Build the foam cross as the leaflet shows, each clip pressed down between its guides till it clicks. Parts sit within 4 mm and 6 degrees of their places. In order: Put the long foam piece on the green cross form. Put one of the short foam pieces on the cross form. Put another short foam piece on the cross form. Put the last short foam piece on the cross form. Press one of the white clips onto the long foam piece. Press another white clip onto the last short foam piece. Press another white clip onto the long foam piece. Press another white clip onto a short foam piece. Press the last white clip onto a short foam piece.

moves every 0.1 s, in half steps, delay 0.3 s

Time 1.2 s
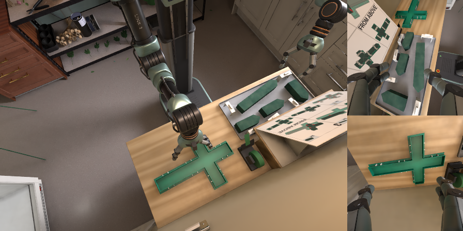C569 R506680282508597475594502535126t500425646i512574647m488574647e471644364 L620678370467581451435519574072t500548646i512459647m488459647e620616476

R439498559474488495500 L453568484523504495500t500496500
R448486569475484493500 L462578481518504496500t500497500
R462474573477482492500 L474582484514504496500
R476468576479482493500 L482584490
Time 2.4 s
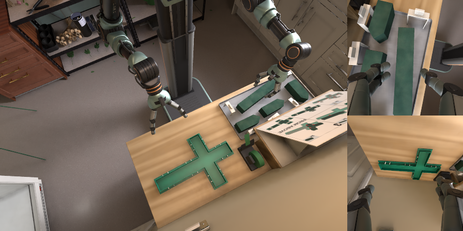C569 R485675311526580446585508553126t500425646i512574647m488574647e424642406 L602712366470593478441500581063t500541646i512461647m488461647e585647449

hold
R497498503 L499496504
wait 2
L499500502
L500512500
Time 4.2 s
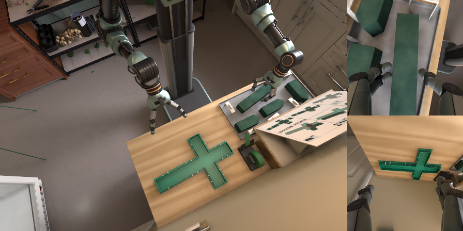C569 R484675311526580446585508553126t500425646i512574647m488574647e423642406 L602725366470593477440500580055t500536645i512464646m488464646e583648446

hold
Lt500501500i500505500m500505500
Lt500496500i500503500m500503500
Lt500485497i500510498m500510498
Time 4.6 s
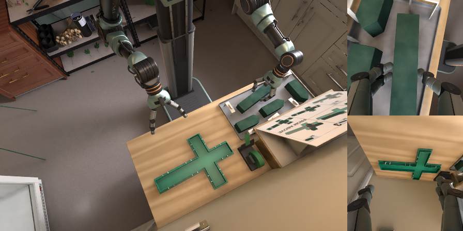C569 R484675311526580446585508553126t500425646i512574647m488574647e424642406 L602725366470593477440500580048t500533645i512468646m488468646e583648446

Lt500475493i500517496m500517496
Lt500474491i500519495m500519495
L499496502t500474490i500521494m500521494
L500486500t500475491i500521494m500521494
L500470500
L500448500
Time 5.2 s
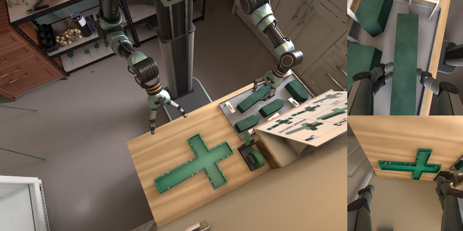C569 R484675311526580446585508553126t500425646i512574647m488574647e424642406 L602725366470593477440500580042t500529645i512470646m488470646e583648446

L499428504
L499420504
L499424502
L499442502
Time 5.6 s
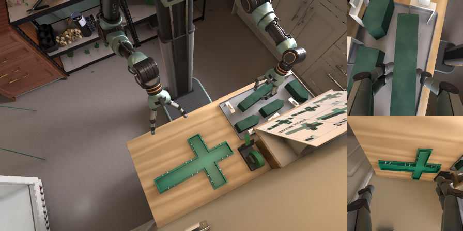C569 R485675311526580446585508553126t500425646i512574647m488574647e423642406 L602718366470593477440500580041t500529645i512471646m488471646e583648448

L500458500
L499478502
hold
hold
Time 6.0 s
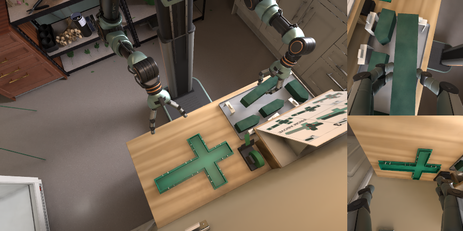C569 R485675311526580446585508553126t500425646i512574647m488574647e423642406 L602705366470593477440501580041t500529645i512471646m488471646e586647452

hold
hold
hold
hold
L498496499
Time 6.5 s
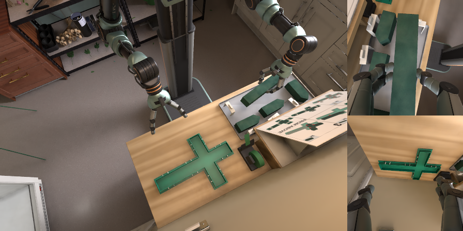C569 R485675311526580446585508553126t500425646i512574647m488574647e423642406 L602703366470593477440500580041t500529645i512471646m488471646e587646452

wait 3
B500498497
B501492488
B503482474
B504473460
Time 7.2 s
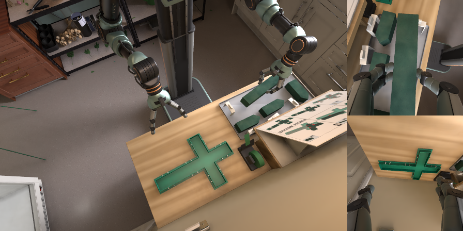C569 R485675311526580446585508553126t500425646i512574647m488574647e423642406 L602703365470593477440500580041t500529645i512471646m488471646e587647452

B504464447
B504458438
B505452430
B505448425
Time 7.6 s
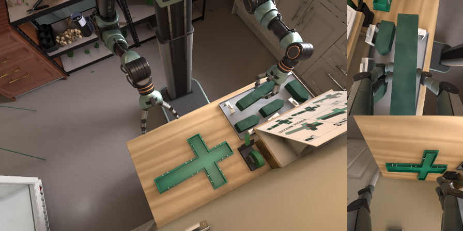C569 R472674310522580444588509547126t500425646i512574647m488574647e416642408 L593704356468592479446500584041t500529645i512471646m488471646e582647442

B505448424
B505448423
B504451426
B504454431
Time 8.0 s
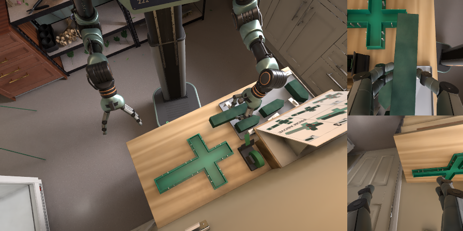C569 R430675308511580441595508529126t500425646i512574647m488574647e396642416 L558703330465593486463500593041t500529645i512471646m488471646e566647417

B504459439
B504466450
B503474461
B502484476
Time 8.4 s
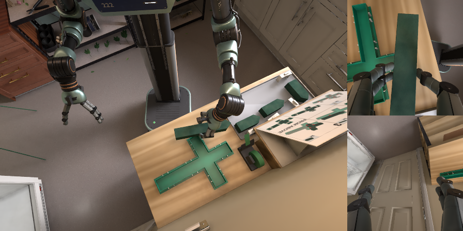C569 R387675316498580440599508508126t500425646i512574647m488574647e377642430 L516703311463593494484500599041t500529645i512471646m488471646e543647394

B501493489
L510498501
hold
hold
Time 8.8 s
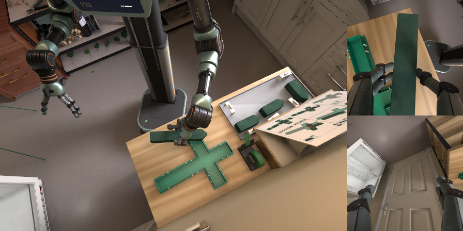C569 R363675325492580441600507496126t500425646i512574647m488574647e368642439 L491703304463593498495500600041t500529645i512471646m488471646e528647384

hold
hold
hold
hold
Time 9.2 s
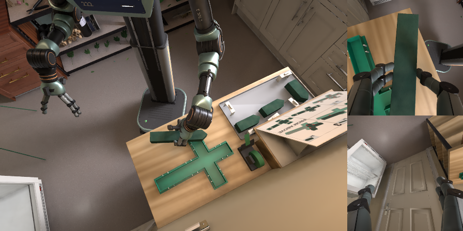C569 R365675325491580441600508496126t500425646i512574647m488574647e368642439 L493704304462593498496500600041t500529645i512471646m488471646e528647384

hold
hold
hold
L502494488500496500500
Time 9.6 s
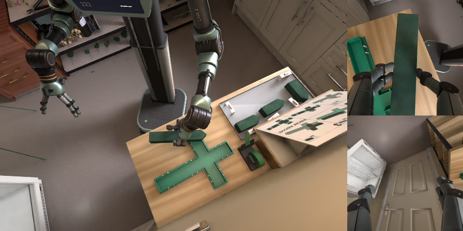C569 R364675325491580441600508496126t500425646i512574647m488574647e367642439 L491703304463593498496500600041t500529645i512471646m488471646e528647384

L504496470500490500500
L506496445500482500500
L511498426500474500500
L512500417498472499500
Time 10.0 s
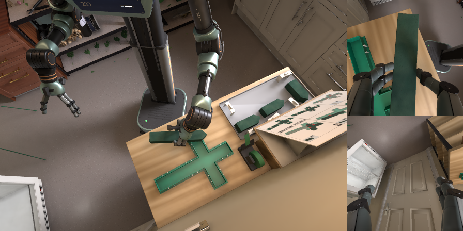C569 R364675325491580441600508496126t500425646i512574647m488574647e367642439 L492703303462593498495500600041t500529645i512471646m488471646e528647383

L512504417498472499500
L511508419498472499500
L514514418498472499500
L511526426500474500500
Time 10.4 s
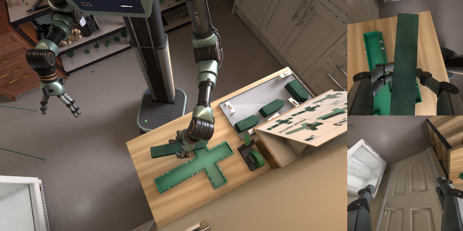C569 R364675325491580441600508496126t500425646i512574647m488574647e367642439 L494704289463593492478500598041t500529645i512471646m488471646e525646372

L508536435500478500500
L506538458498484499500
L505530480
L501514498
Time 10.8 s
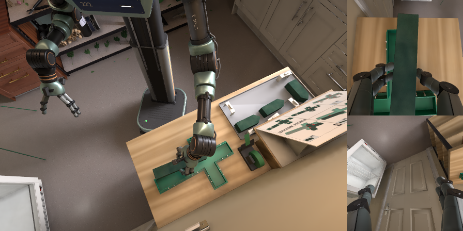C569 R364675325491580441600508496126t500425646i512574647m488574647e367642439 L496709271465593485460500592041t500529645i512471646m488471646e521643359

L499500502
hold
hold
L501500503501498498500
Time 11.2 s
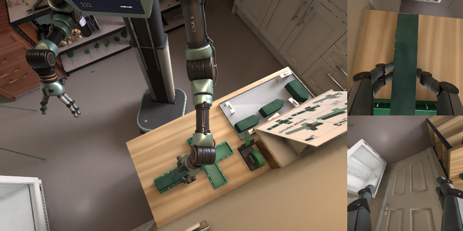C569 R364675325491580441600508496126t500425646i512574647m488574647e367642439 L497716265467593482454500589041t500529645i512471646m488471646e518640352

L501506503
L499510502
L499512502
L499514502
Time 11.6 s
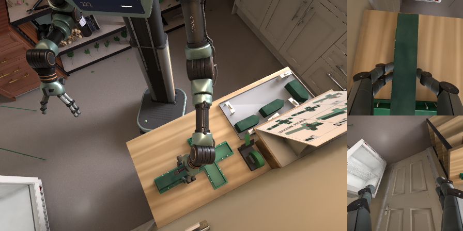C569 R364675325491580441600508496126t500425646i512574647m488574647e367642439 L497716265467593482453500588041t500529645i512471646m488471646e517641352

L499518502
L497516501
L496514501
L496510501
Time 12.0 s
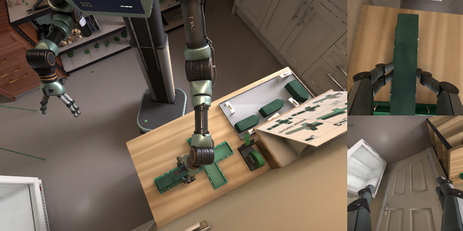C569 R364675325491580441600508496126t500425646i512574647m488574647e367642439 L497720265468593482453500588041t500529645i512471646m488471646e516640351

L497504501
L499498502
hold
hold
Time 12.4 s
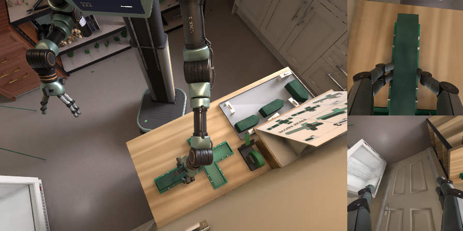C569 R364675325491580441600508496126t500425646i512574647m488574647e367642439 L496724265468593482453500588041t500529645i512471646m488471646e515639349

hold
L499500502t500482495i500516496m500516496
Lt500494499i500506499m500506499
Lt500501500i500499500m500499500
Lt500502500i500498500m500498500
Lt500502500i500497500m500497500
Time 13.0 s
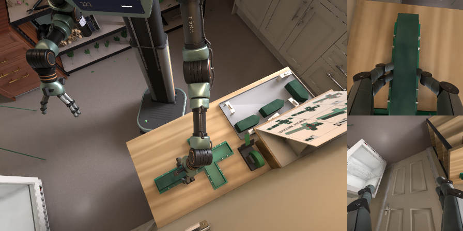C569 R364675326491580441600508496126t500425646i512574647m488574647e367642439 L496725264468593482453501588041t500529645i512471646m488471646e514639348

Lt500503500i500496500m500496500
Lt500506500i500494500m500494500
Lt500506500
L501496503t500504500i500497500m500497500
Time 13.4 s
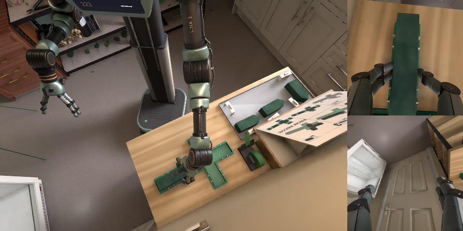C569 R364675325491580441600508496126t500425646i512574647m488574647e367642439 L496725264468593482453500588048t500533645i512467646m488467646e514639348

Lm500499500
L501494503
L501482503
L503464503500502500500t500502500i500498500m500498500
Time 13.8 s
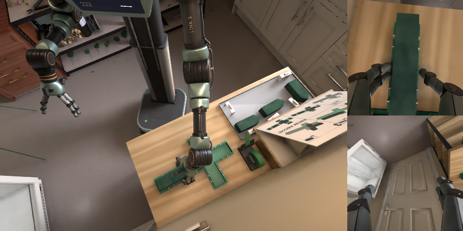C569 R364675325491580441600508496126t500425646i512574647m488574647e367642439 L496725264468593482453500588059t500538645i512463646m488462646e514639348

L509440512501508498500
L517426523504514495500
L529434533505522491500
L537450540504528489500
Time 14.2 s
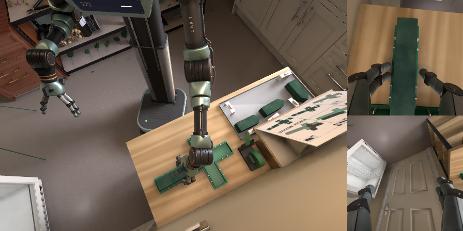C569 R364675325491580441600508496126t500425646i512574647m488574647e367642439 L497720265468593483454501589060t500539645i512462646m488462646e515640350

L539470545504530489500
L537478545504530489500
L537486545505530487500
L537490545505532487500
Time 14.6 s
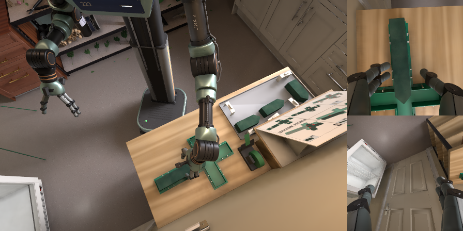C569 R364675326491580441600508496126t500425646i512574647m488574647e367642439 L503708272472595490469501595062t500540645i512461646m488461646e521641356

L537492545503532486500
L535494544500530487500
L530496536501522490500
L521498524500516494500
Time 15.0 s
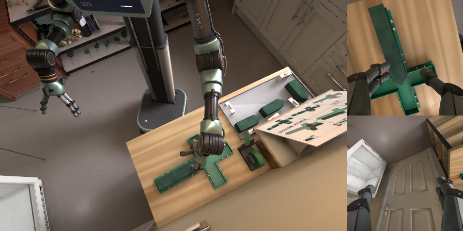C569 R364675325491580441600508496126t500425646i512574647m488574647e367642439 L511705281480598498491500600062t500540645i512461646m488461646e527642361

L509498512
hold
hold
hold
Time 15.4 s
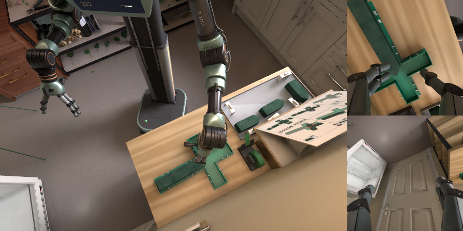C569 R364675326491580441600508496126t500425646i512574647m488574647e367642439 L517705287486599500506501600062t500540645i512461646m488461646e531642366

B498502502
B490508508
B479516516
L506498508500500500500 B468524524
B460531531
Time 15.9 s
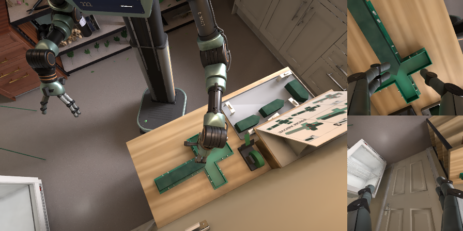C569 R364675325491580441600508496126t500425646i512574647m488574647e368642439 L517705288486599500506501600062t500540645i512461646m488461646e532642367

B453536536
B449538540
B447539541
B450537539
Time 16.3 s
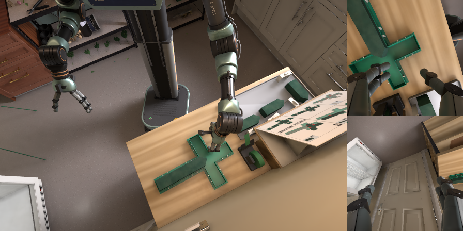C569 R380675330495580440600508502126t500425646i512574647m488574647e377641444 L535705303487599500500500600062t500540645i512461646m488461646e546642383

B456533534
L496498499 B463528530
B471522523
B482513514
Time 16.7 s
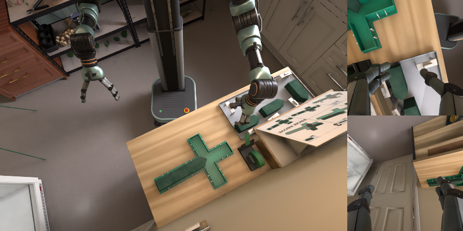C569 R411675343502580440599508514126t500425646i512574647m488574647e393642455 L567705333486599498488500599062t500540645i512461646m488461646e567642413

hold
hold
hold
hold
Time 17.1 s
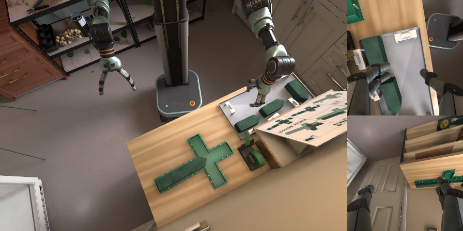C569 R427674352506580440598509520126t500425646i512574647m488574647e402642462 L584705353486599497481501598062t500540645i512461646m488461646e578642432

hold
hold
hold
hold
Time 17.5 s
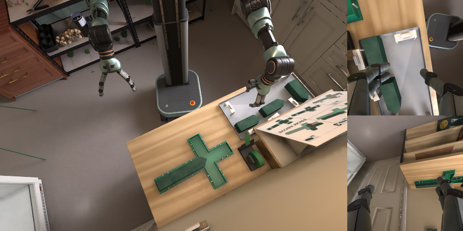C569 R426676350506580441598508521126t500425646i512574647m488574647e402642461 L583705352487599497481500598062t500540645i512461646m488461646e578642432

hold
hold
L501498503500502500500
L518498508499510496500
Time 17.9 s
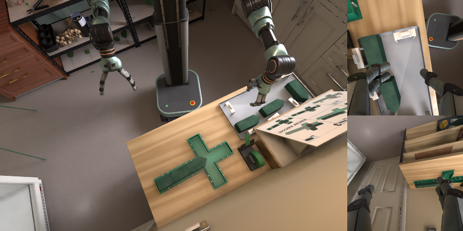C569 R427675352506580440598508521126t500425646i512574647m488574647e402642462 L584705353486599497481500598062t500540645i512461646m488461646e578642433

L538498513501520492500
L567498521501534485500
L590498527501548479500
L601500531498554476500
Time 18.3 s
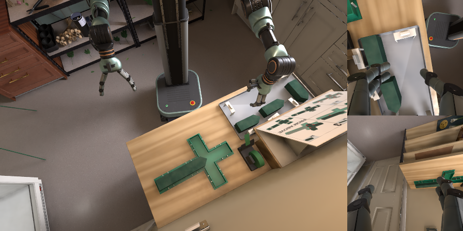C569 R426675351506580440598508521126t500425646i512574647m488574647e402642462 L585705353487599498484500599062t500540645i512461646m488461646e579642433

L603500532496556475500
L603502532493556477500
L603502534491556478500
L603504534488556479500
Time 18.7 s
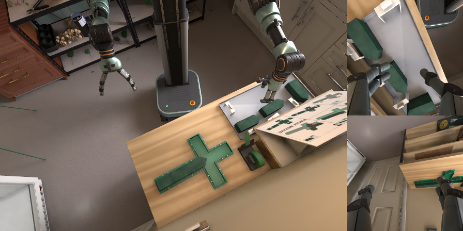C569 R427675351506580440598508521126t500425646i512574647m488574647e402642462 L602705357500600499515500599062t500540645i512461646m488461646e586639435

L603504534486556478500
L605508534484556480500
L603512534483556483500
L593514530482550485500
